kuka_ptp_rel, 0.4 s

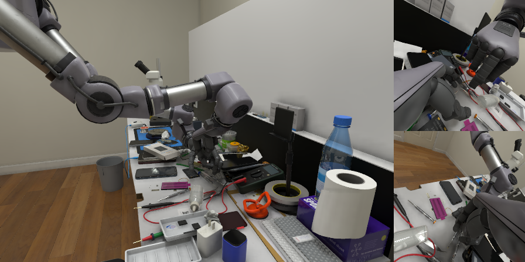R joints 36 -8 63 30 -108 -100, 528 -112 90, 0 0 -100, -38 92 0, 0, tips 7 53 118, 19 35 116, 5 57 127, -12 44 54, -28 41 50. L joints 31 -12 45 59 -62 -22, 538 -81 51, -37 -78 -50, -91 42 0, 58, tips 15 -10 124, 24 -83 125, 5 -83 125, -11 -40 66, -27 -38 59. Torso joints 493. Base. Camera 319 -733 378, 28 92 -28, 96 -29 -1

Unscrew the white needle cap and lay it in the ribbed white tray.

R: PTP_REL {A1 0.11, A2 0.00, A3 -0.76, A4 -0.09, A5 0.57, A6 -0.33}
R: SET_thumb({thumb_x -2.7, thumb_y -31.6, thumb_z 15.5})
R: SET_index({index_x 1.4, index_y 13.7, index_z 7.3})
R: SET_middle({middle_x 0.0, middle_y 16.8, middle_z 11.4})
R: SET_ring({ring_x 0.0, ring_y 0.3, ring_z -1.3})
R: SET_little({little_x -0.2, little_y 0.8, little_z -1.0})
L: PTP_REL {A1 0.42, A2 0.15, A3 -1.28, A4 0.57, A5 0.41, A6 -0.87}
L: GRIP(57.9)
SET_torso({t1 25.6})
